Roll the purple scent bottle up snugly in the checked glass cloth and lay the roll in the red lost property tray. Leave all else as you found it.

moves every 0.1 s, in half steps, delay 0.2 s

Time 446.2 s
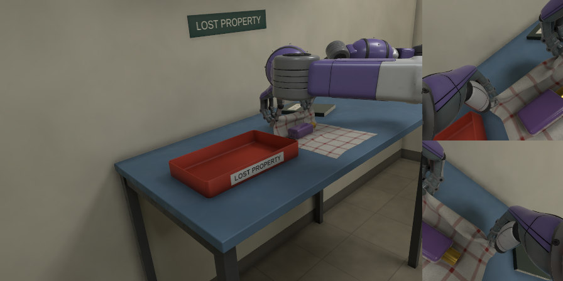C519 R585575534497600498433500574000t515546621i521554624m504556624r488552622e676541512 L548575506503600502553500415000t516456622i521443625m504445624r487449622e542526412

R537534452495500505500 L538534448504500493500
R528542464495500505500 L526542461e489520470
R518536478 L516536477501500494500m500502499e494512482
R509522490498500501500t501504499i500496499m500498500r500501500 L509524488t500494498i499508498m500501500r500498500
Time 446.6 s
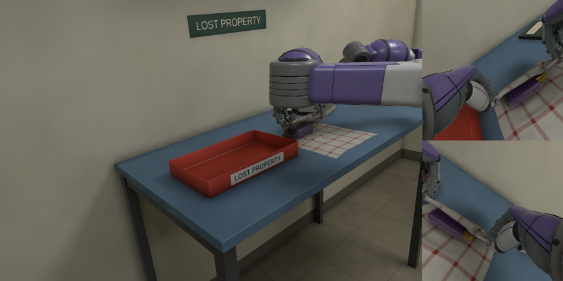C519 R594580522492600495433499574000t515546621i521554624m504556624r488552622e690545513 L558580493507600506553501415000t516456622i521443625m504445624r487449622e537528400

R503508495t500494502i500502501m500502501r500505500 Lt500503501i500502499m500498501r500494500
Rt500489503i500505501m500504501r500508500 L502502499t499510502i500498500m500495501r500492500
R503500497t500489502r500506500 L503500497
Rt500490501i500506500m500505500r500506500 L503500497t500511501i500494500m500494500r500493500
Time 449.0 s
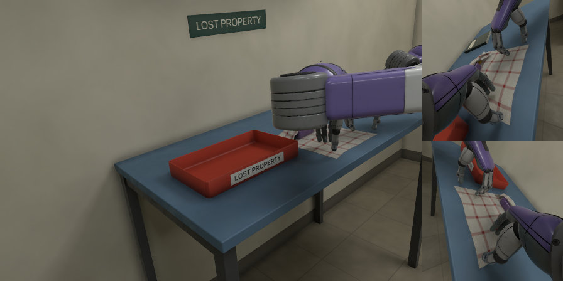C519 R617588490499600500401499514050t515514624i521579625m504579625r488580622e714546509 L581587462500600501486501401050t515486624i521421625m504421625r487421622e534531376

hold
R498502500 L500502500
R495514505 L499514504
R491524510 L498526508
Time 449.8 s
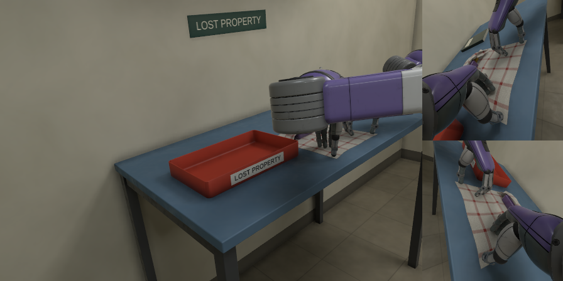C519 R616592491499600500401499514050t515514624i521579625m504579625r488580622e713548508 L580592463500600500486500401050t515486624i521421625m504421625r487421622e534533377

R500508500 L500508500
R500510502t500502500i500498500m500498500r500497500 L500510500t501498500i500503500m500502500r500502500
R498508501t501505500m500499500r500494500 L500508502t501493500m500501500r500505500
R496508501t501512499i500494500m500498500 L499508504t501486499i500506500m500503500
R493506502t501519497i500491499m500496499 L499508506t502481497i500509499m500504499r500504500
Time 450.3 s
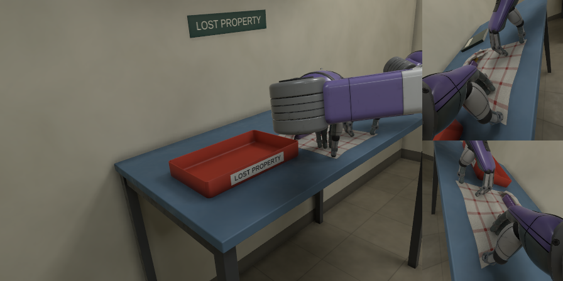C519 R616592491499600500401499514049t515514624i521579625m504578625r488579622e713548508 L581592463500600501486500401049t514486624i521421625m504422625r487422622e534534378

R493506502t501518497i500491499m501496499r500498500 L500506506t502483497i500510499m500505499r500503500
R493506502t501513498i499491499m501495500r500496500 L501506504t501489498i499510499m500505500r500504500
R496506501t501508499i499492499m500495500r500495500 L499506504500498500500t500493499i499509499m500505500r500505500
R496506501i499492499m500495500r500495500 L499506504t500495499i499508499m500505500r500505500
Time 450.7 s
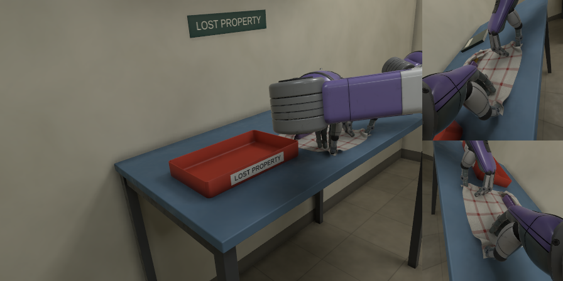C519 R615592491499600500401499514026t516532621i521572625m504574624r488574622e711549509 L581592464500600501486501401024t516467621i521428625m504427624r487427622e534534379

R497506503t500505499i500492499m500495500r500495500 L499508504t500495499i500508499m500505500r500505500
R497508503t500504499i500492499m500496500r500496500 L499508504i500508499m500504500r500504500
R498508501t500504500i500493499m500496500r500496500 L497508503t500496500i500508499m500504500r500504500
R496508501t500503500i500493499m500496500r500497500 L497508503m500503500r500503500
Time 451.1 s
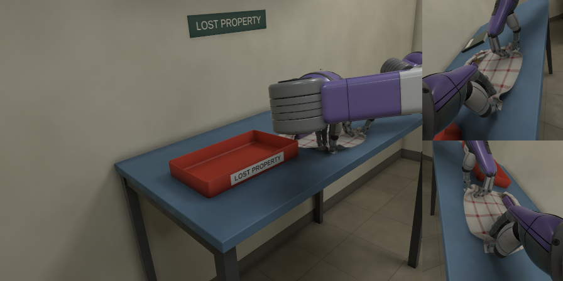C519 R613592491498600500401498513013t516539621i521567624m504567624r488567622e710549509 L581592465500600502486502401012t516460620i521434624m504433624r487433622e534534380

R496508501t500503500i500493499r500497500 L499508504t500497500i499507499m500503500r500503500
R497508503t500503499i500493499m500497500r500497500 L499508504t500496499i499507499m500503500r500503500
R497508503t500504499i499494499m500497500r500497500 L497508503t500496499i500507499m500503500r500504500
R498508501i499494499r500497500 L497508503t500496499m500503500
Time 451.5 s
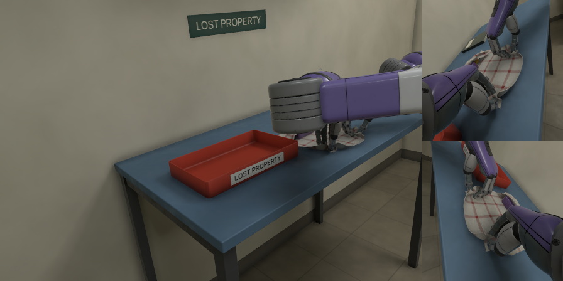C519 R612592491498600500401498514004t516543620i521561624m504563624r488563622e709550509 L581592467500600502486502401004t516457620i521439624m504437624r487437622e534534381

R496508501t500503499m500498500r500497500 L497508503i500506499m500503500r500503500
R495508503t500504499i500495499m500498500 L499508504t500496499r500503500
R495508503r500498500 L499508506t500495498i499506498m500502499
R495508503i500495499m500499500 L499510506t501494498m500502499r500502500
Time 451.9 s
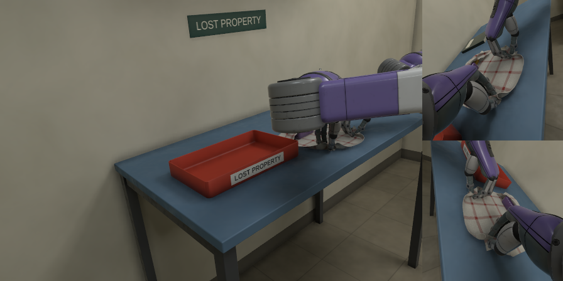C519 R611592491498600500401498514000t516544620i521558624m504559623r488559622e708550509 L581592468500600502486502401000t516456621i521442624m504441624r487441622e534534382

R495506503t500506498m500499500r500498500 L499508506m500502500
R495508503
Ri499495499m500498500 Lt501493498i500505499
Rt501507498 Lr500501500
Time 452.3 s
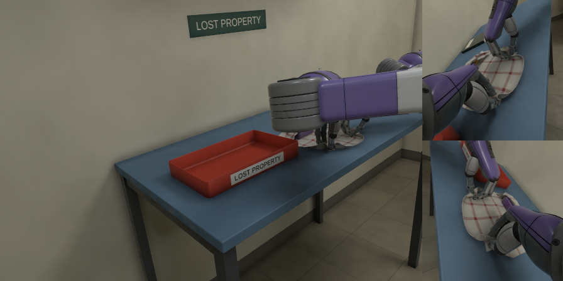C519 R610592492499600500401499514000t516543621i521557624m504558624r488557622e707550510 L581592469500600501487501401000t515457621i521443624m504443624r487444622e534534383

Rr500499500
R500508502t501508497i500495498 Lt501492497i500506498m500502499r500501500
Ri500494498m500498499r500499500 Lt501491497r500501500
Rr500499500
Rt501508497
Li499506498
hold
R500506502 L500506500
R500504502 L498504500
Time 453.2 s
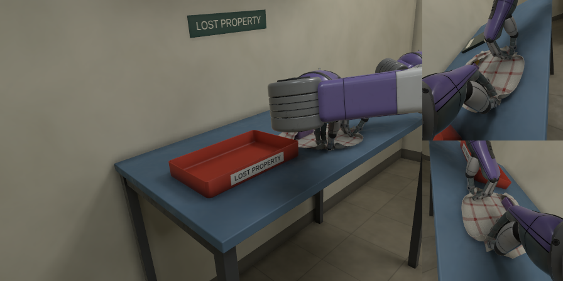C519 R610592492499600500401499514000t516543621i521557624m504557624r488555622e707550510 L581592469500600501487501401000t515456622i521443624m504444623r487445622e534534383

R500502502 L498502501
R500496502 L498496501r500501500
R497482505 L497482505
R491468510499500498500 L493470511498502500500i500507498
R491464512 L493464513
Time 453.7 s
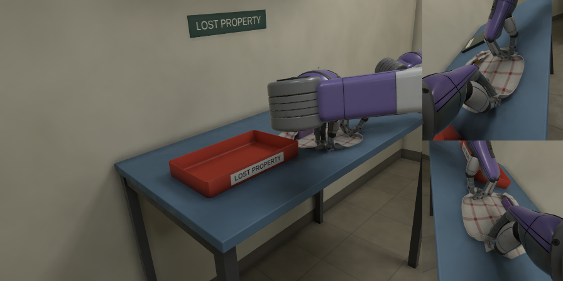C519 R610592492499600500401499514000t516543621i521558624m504557624r488555622e707550510 L581592469500600501487501401000t515456622i521443624m504444623r487446622e534534383

R493468511 L493468511m500502500
R497480505500502500500 L497480505t502491497
L498494501498500500500i499508498
Li499508497r500501500
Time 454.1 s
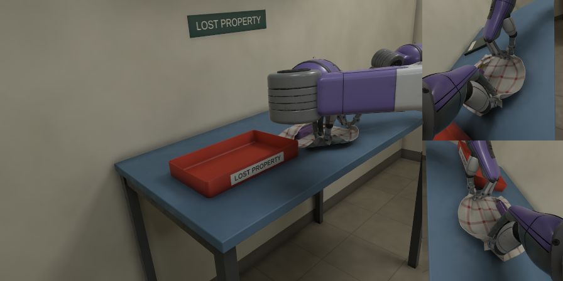C519 R608585494500600500401500514000t516543621i521558624m504557624r488555622e704547511 L580585471500600500486500401000t515456622i521443625m504444624r487446622e534531384

Lt502490496i499509497m501502499
L500500500m501503499
R497496503500502500500 L499496504502498500500r500501500
R491484512498508501500 L493484511502492500500
R482466524497514503500 L485470519502486499500
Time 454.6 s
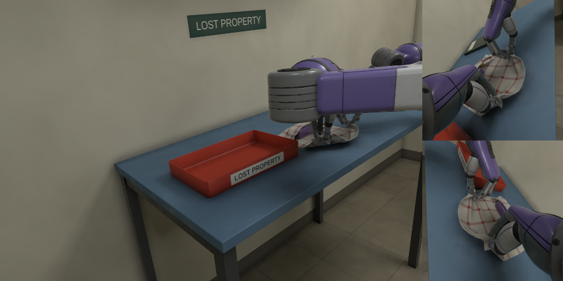C519 R608584494500600500401500515000t516543621i521558624m504557624r488555622e704546511 L579585471500600499486499401000t515456622i521443625m504445624r487447622e534530385

R475450535497522503500 L476456529503480497500
R469442542497528503500 L472448536503476495500
R463442548495532505500 L466444543503472495500
R459452556494534507500 L464450547503470495500e504474524
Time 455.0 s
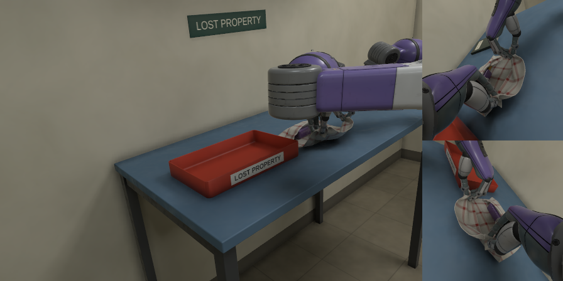C519 R605578499498600498403499524000t516543621i521558624m504557624r488555622e701544512 L577579475501600501495501400000t515456622i521443625m504445624r487448622e534528386

R456462561494536507500 L461458550503468495500
R455470563493538504500e453480505 L458466553504466493500
R456484559493538504500 L457476555502466492500
R459496558493536504500 L458486553502468492500
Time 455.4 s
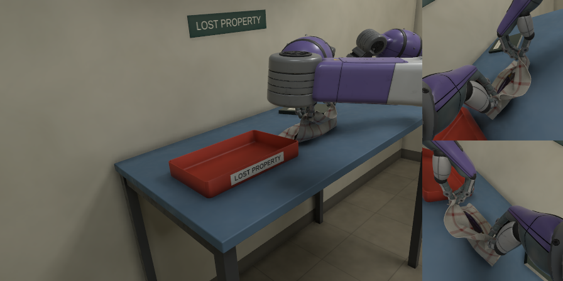C519 R595567512493600494414497550000t516543621i521558624m504557624r488555622e690539514 L568567486506600504520503402000t515456622i521443625m504445624r487448622e536523394

R459512556493536504500 L460494554504466493500e510494535
R462528552491538504500 L461510550502466492500e511496538
R466544547491538504500 L463522548502466492500
R471556542491536504500 L464536545500466492500
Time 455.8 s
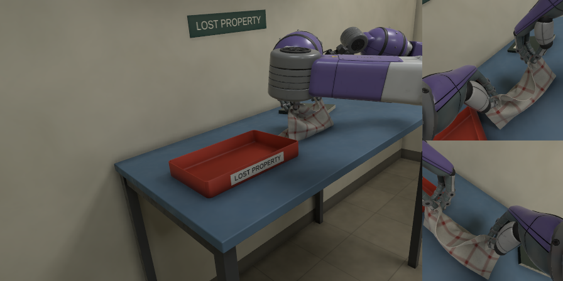C519 R586567524488599490430499572000t515543621i521558624m504557624r488555622e681540513 L559565498511599508544503410000t515456622i521443625m504445624r487448622e538522402

R478568532491534504500 L469548540500466490500
R486574521491532502500 L473558532500468490500
R496564507493526502500 L482566524500470492500
R503544497496518501500e499516496 L488566516500472492500
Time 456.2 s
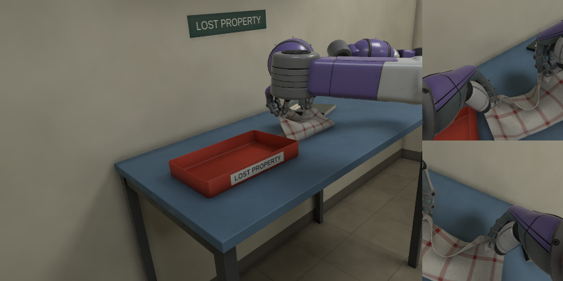C519 R580577531484598486449504586000t515543621i521558624m504557624r488555622e676544512 L553571506515598510562499422000t515456622i521443625m504445624r487448622e540525408

R503522495498510500500 L497556503501478494500
R500506500 L501538494501484496500t502490496m500502499
L501522496t501495498i499506498m500501500r500498500
R499500504t501508498 Lt501505501i500499500m500497501r500494500
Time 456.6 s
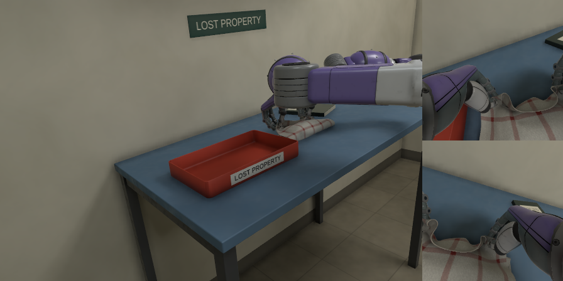C519 R580587531481597485462507592000t515543621i521558624m504557624r488555622e674549511 L551586510519597514577494436000t515456622i521443625m504445624r487448622e542533413

R497500503t501503500i500496499m500500501r500502500 L499500504t500510502i500497500m500495501r500492500
R497500503t500492502i500502500m500505501r500507500 L497500503t500511502i500496500m500494500r500493500
R497500503t500487502i500505500m500506501r500508500 L497500503t500510501i500494500m500494500r500494500
R497500503t500487503i500505501m500504501 L497500503t500505500i500496500m500497500
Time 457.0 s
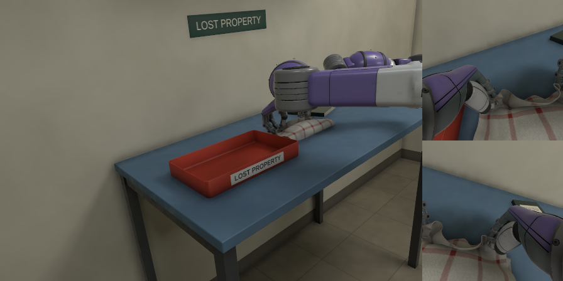C519 R580587532481597485462507592000t515543622i521558625m504557624r488556622e674548511 L550587510519597514578494438006t515462624i521442625m504441625r487441622e543533414

R497500503t500490501i500507501m500506501r500506500 Lt500506500i500495500m500495500r500494500
R497500503m500504500r500504500 L499500504t500504500m500497500r500496500
Rt500494500i500506500m500506500r500506500 L497500503t500506500i500494500m500494500r500494500
R494498507t500498500i500502500m500502500r500502500 L494500509
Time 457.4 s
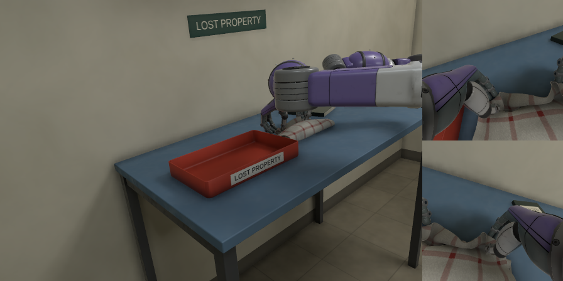C519 R579587533481597485462507592018t515530625i521563625m504563625r488564622e673548510 L550587510519597514578494438018t515470624i521436625m504436625r487436622e543533414

R487498519t500494500i500506500m500506500r500506500 L485498519t500507500i500493500m500493500r500493500
R478498532t500494500i500505500m500505500r500505500 L478496532r500495500e514494526
R472494536t500495500 L472492538e518492533
R470484538m500502500 L471482540
